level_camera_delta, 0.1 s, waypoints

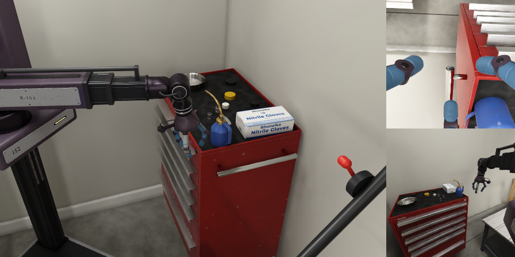R -9 763 1022, 15 99 3, 13 -5 99, 65, tips 0 -42 146, 34 20 146, -34 20 146. Camera 852, 0 56 83, 100 0 0

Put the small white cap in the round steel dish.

R478500598502487496502t500500500i502501501m498501501
